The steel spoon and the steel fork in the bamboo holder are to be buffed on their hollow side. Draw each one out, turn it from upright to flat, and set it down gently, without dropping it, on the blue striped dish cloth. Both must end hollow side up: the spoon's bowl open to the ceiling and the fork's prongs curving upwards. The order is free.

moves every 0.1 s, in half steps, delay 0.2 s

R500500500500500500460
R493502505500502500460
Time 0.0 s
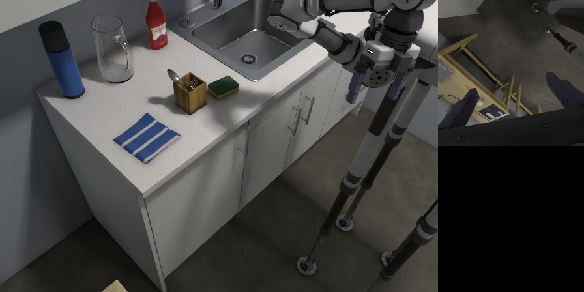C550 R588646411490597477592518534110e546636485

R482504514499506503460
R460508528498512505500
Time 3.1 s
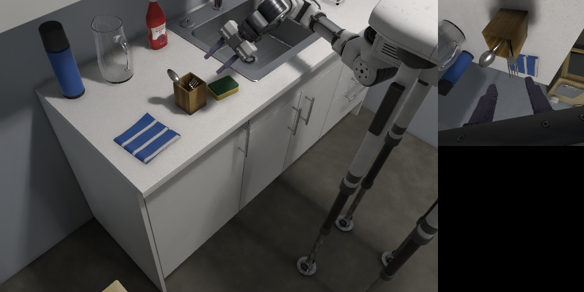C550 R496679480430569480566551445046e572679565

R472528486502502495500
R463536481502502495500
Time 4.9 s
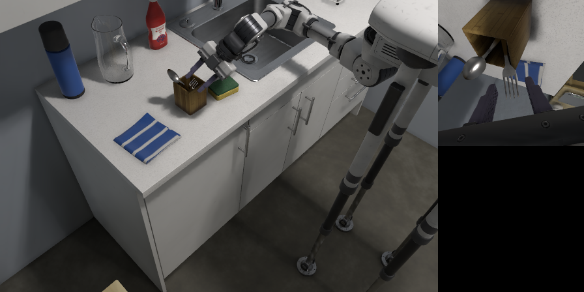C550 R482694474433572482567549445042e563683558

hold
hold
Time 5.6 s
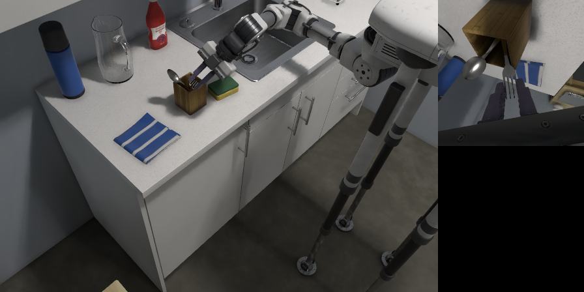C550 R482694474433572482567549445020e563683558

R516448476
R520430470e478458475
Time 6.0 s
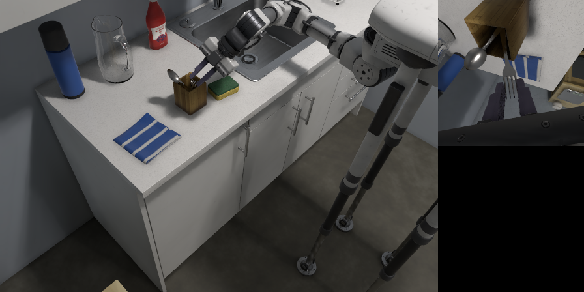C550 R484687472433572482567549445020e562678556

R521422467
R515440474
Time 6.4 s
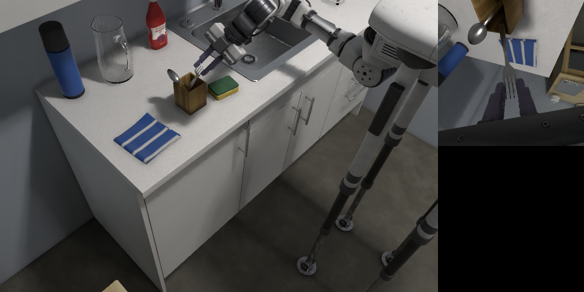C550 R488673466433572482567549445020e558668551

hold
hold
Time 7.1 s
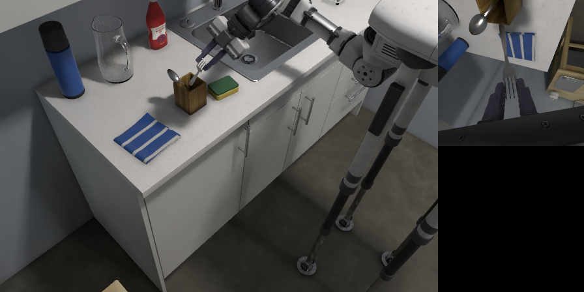C550 R489666462433572482568550446020e557664548

R480524485529476507500
R478526484531476506500
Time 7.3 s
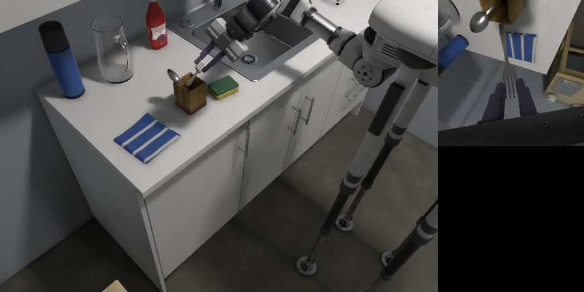C550 R488667461433572483570553452020e556663548

R478526484531476506500
R479528483531474506500
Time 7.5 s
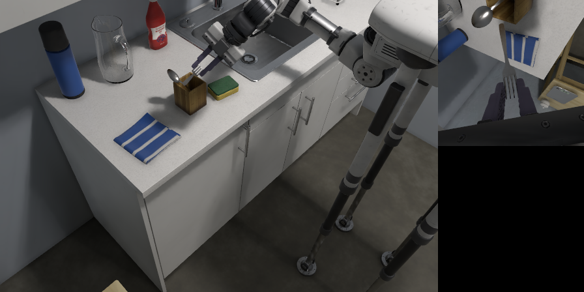C550 R486670460433573485572559464020e555662546

R480528485531474506500
R478530485532474504500
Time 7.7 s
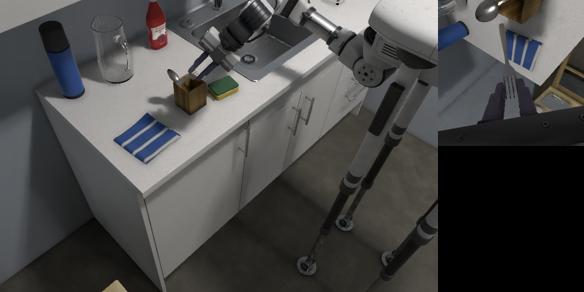C550 R484672459433573487573563473020e554661544

R478530484532474504500e484500479
R479530483530474504500e484502479
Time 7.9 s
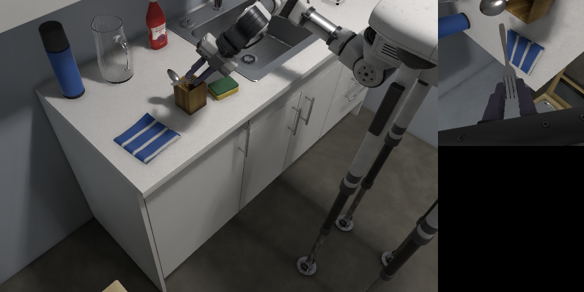C550 R482676457432573489574567491020e553660543

R478530485530474504500e489494481
R480532485531474502500e489494481
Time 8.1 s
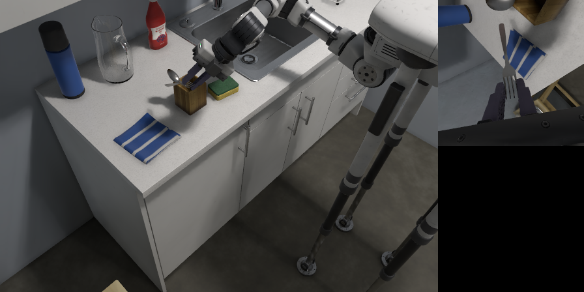C550 R479679455433573491573568506020e552660541

R479532483531474502500e488494477
R479534483531474502500
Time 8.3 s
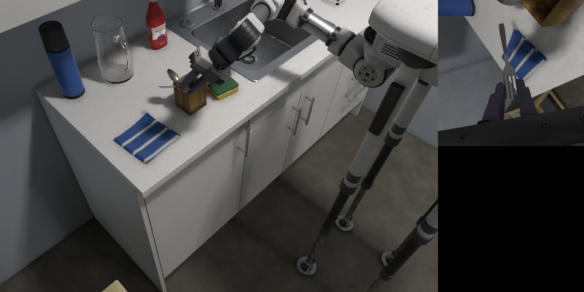C550 R477682453432573493571568520020e550660539

R478534485531474502500
R480534485531474502500
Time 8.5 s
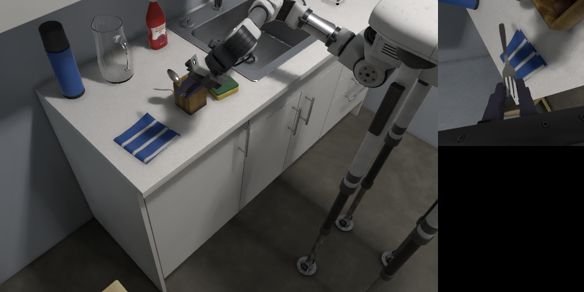C550 R475685452433574495568565534020e549659536

R478534484531474502500
R478536484531474502500
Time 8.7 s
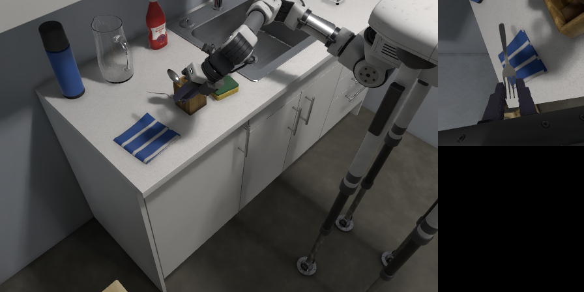C550 R473689450433574497564560547020e548659534

R478536484531474502500
R480538485530474500500
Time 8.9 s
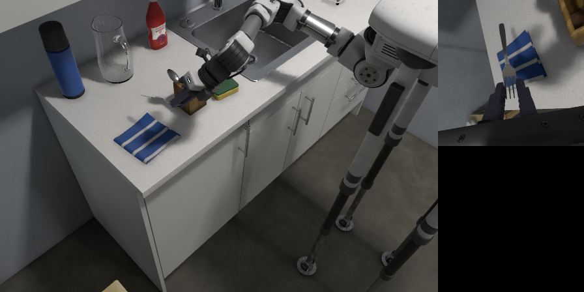C550 R471692448433574499559555559020e547658531

R480538485530474500500
R479538483530474500500
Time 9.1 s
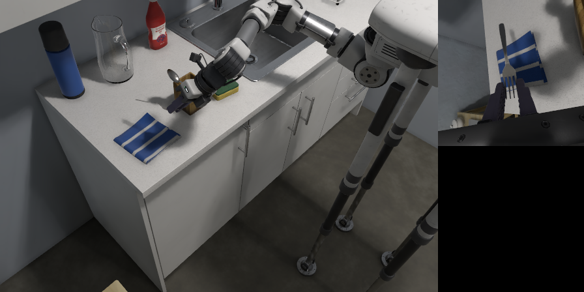C550 R468696447433574500553548570020e545658528

R479540483530474500500
R479540483532474497500
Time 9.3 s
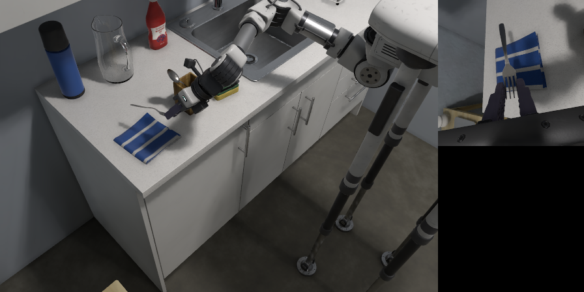C550 R466700445433574502546539580020e544658526

R478540485532474497500
R480542485532474497500
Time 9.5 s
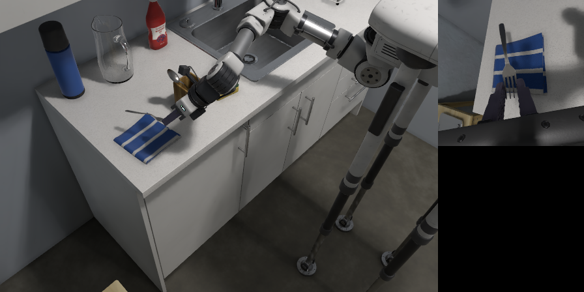C550 R464704443433574504538530588020e543658523

R483544486528476499500
R483544486525480498500
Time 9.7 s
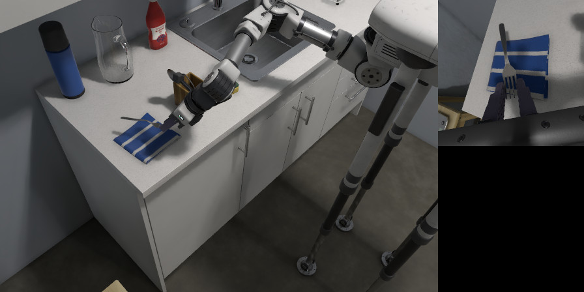C550 R462709442433574506530519593020e541658519

R487546490517486499500
R493546494511492500500
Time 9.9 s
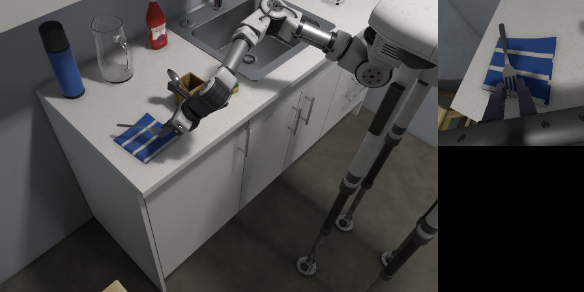C550 R460713440433574508521509597020e540659516

R497540499504496500500
R499530498
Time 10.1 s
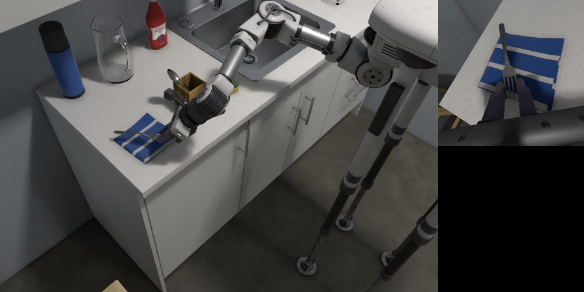C550 R458718439433574509516502599020e539661513

R500520500
R500512500
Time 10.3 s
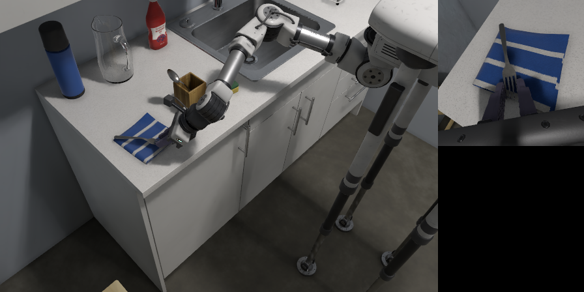C550 R458721439433574510515500599020e538663512

hold
hold
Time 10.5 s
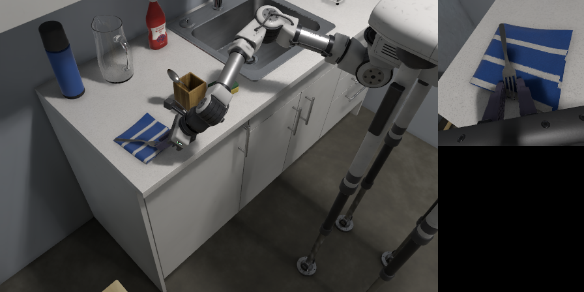C550 R458725439433573510514500599020e538664512

hold
R500502500499500498511
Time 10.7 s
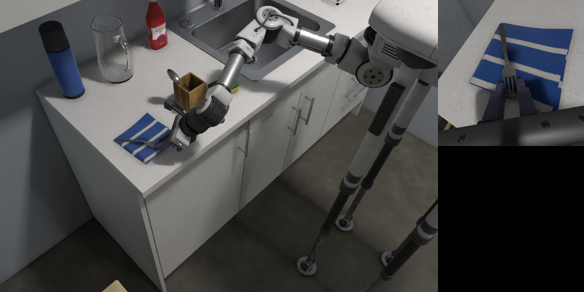C550 R458725439433573510514500599020e538664512

hold
hold
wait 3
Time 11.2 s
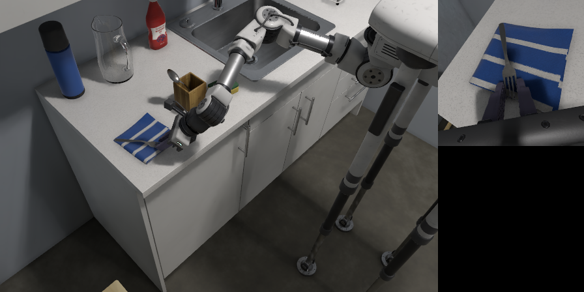C550 R458725439433573509514500599020e538664512

R500502500
hold
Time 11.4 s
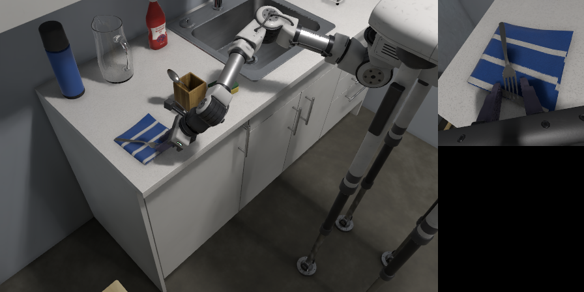C550 R458725439433574509514500599031e538664512

hold
R502492499
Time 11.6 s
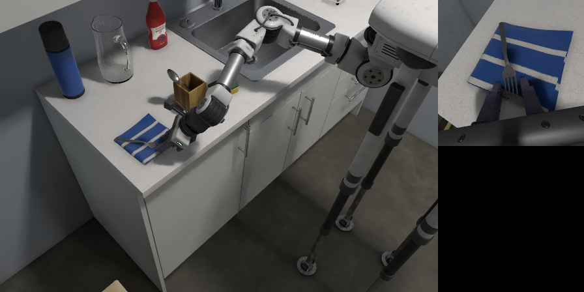C550 R458725439433574509514500599031e538664512

R506480499
R513464499
R518450501501500502530
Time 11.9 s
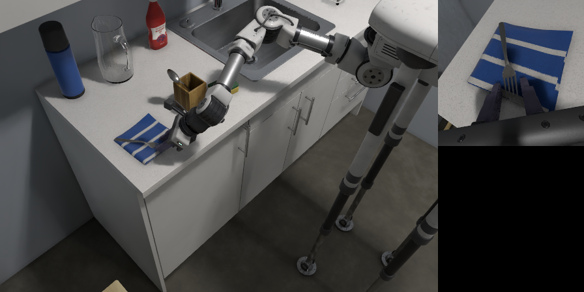C550 R458725439433574509514500599031e538664512

R522442515502500506500
R522438532502498510500e522466541
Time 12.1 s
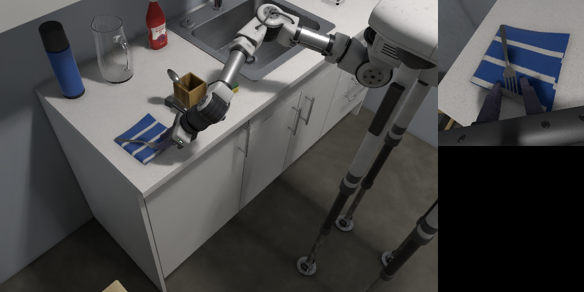C550 R459722439433574509514500599031e538662513

R524440559505498515500e532470564
R524444581507498521500e537492584
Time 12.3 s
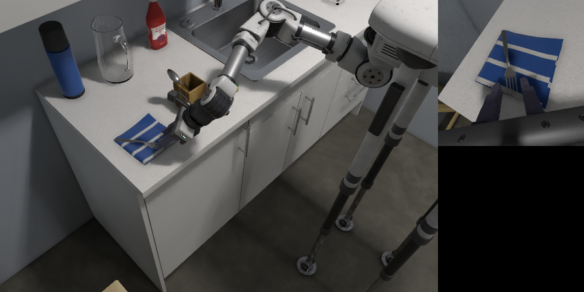C550 R461715440432573510514500599031e540658515

R524450594507498527500e546496596
R524454601507496527500e555492596
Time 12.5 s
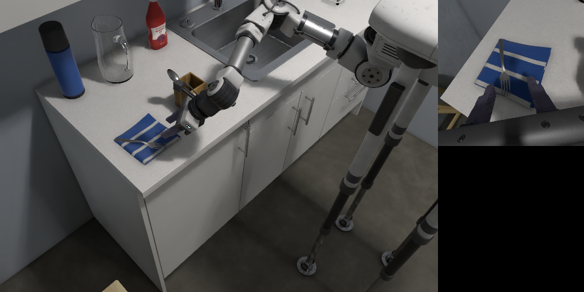C550 R464709445428569510513499599059e543655521

R527460602510496528500e558510599
R528464604510496528500e564518597
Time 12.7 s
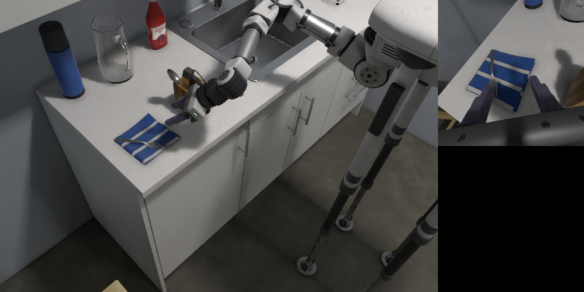C550 R466704454422562511512498599061e547655530

R527474602508498529500e570512590
R524478596507498527500e572502576
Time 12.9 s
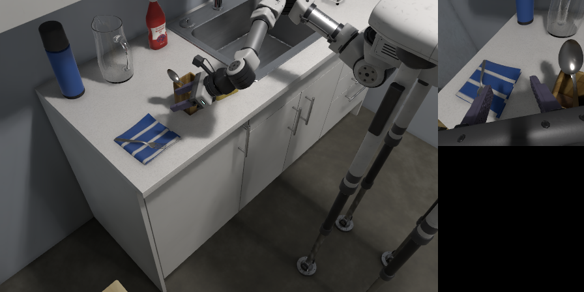C550 R469699465416553511511496599061e554655540

R520486572507498521500
R513492549506500513500
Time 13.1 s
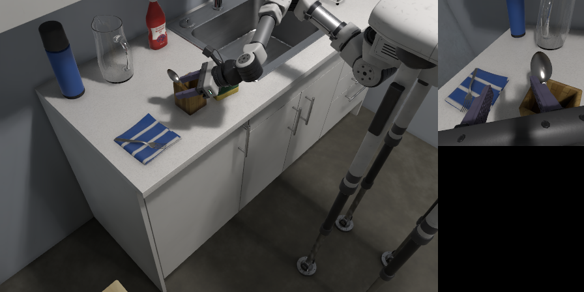C550 R471697473412546512510494599061e561656550

R505498522
R503500507501500502500
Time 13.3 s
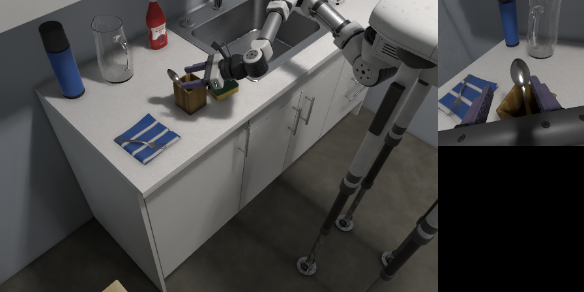C550 R474694482408538512510493599061e568656556

R500500500
hold
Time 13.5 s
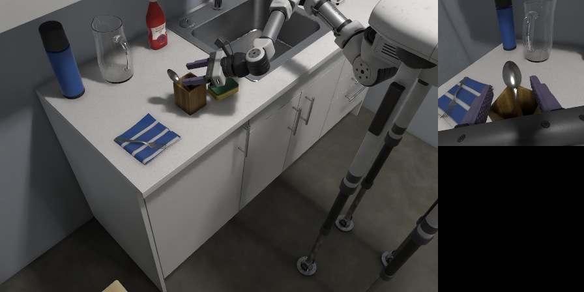C550 R475694486407534513510491599061e570656558

hold
hold
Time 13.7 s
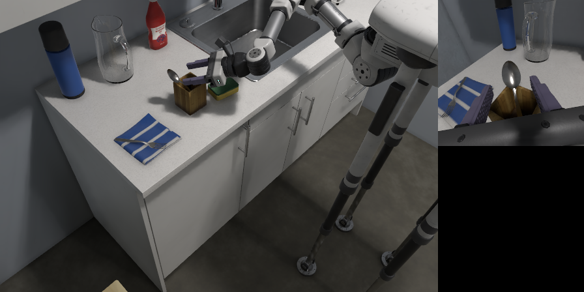C550 R476694486407534512510492599061e570657558

R490504502
R480508504501502502500
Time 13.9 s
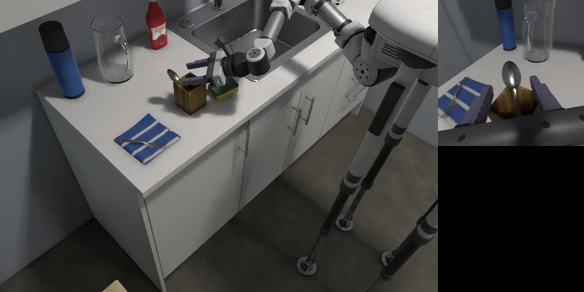C550 R475694486407534512510492599061e570657558

R466512506503502501500
R457516508503502501500
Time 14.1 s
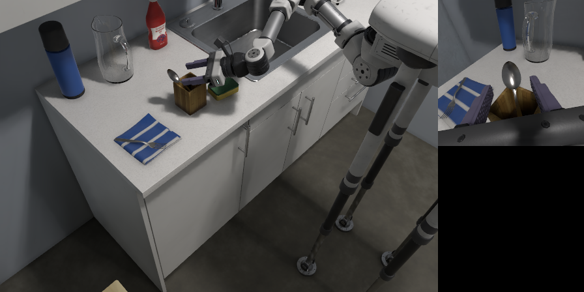C550 R475694486407534513510492599061e570657558

R459514505
R465514504
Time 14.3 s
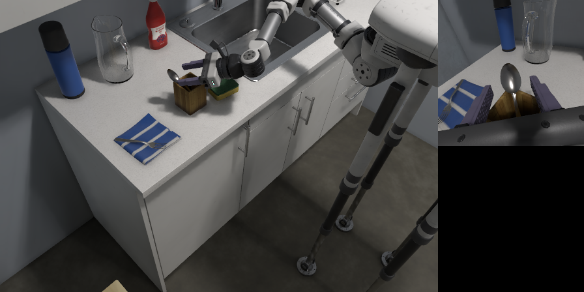C550 R470696487407533514511490599061e568658557

R476508504
R486504502
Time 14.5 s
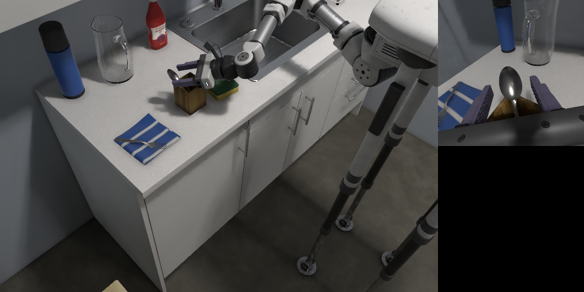C550 R466697488407533514512490599061e566659556

R494502501
hold
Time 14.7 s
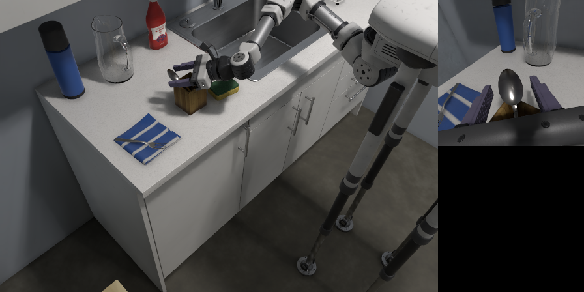C550 R464698488407533514512490599061e565660555

hold
hold
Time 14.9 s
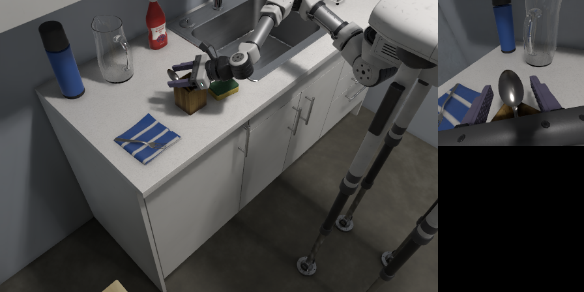C550 R463698488407533514512490599061e565660555

R501498502500500500460
R501500502500500500460
R500500500500500500460
hold
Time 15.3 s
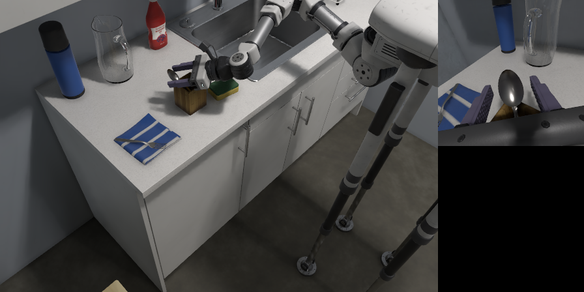C550 R463698488407533514512490599061e565660555

hold
R500500500500500500460
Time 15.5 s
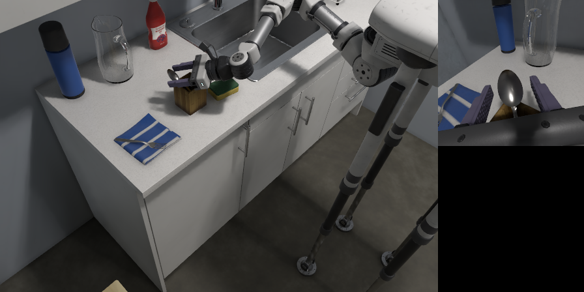C550 R463698488407533514512490599060e565660555

R500500500500500500490
R500500500500500500490
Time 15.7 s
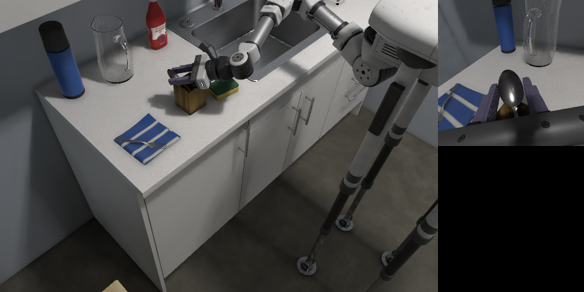C550 R463698488407533514512490599037e565660555

R500500500500500500490
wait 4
R498492501
R494482501
R485464500
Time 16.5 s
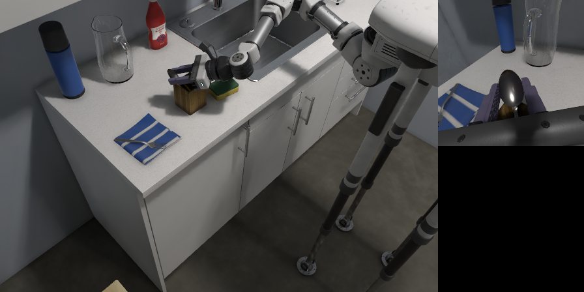C550 R463698488407533514512490599036e565660555

R475448498
R469428498
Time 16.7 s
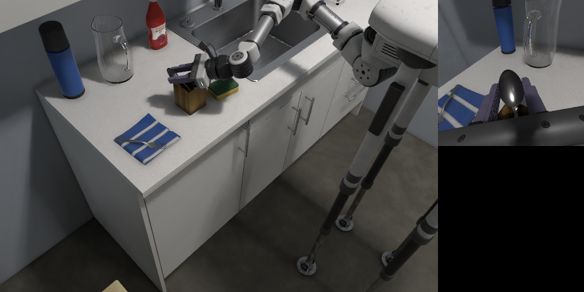C550 R463697488407533514512490599036e565659555

R467418499
R466416497e495476485
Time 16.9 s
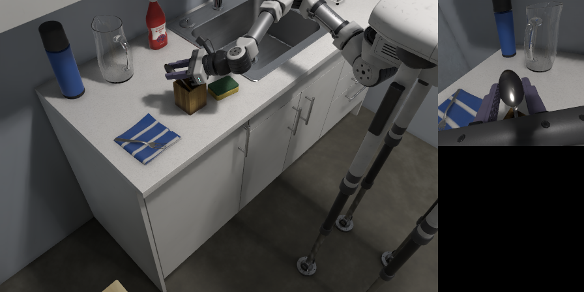C550 R460692488407533514512490599036e565657554

R469422498e489502490
R474442500e489510494
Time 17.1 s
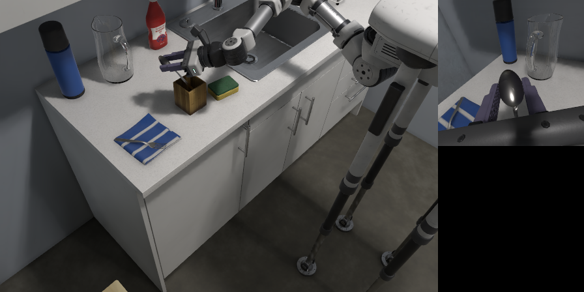C550 R457683488407533514512490599036e565653552

R483462501
R491480500
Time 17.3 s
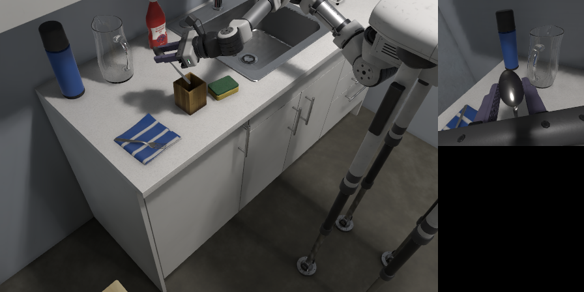C550 R454675488407533514511490599036e564652551

hold
R500500500
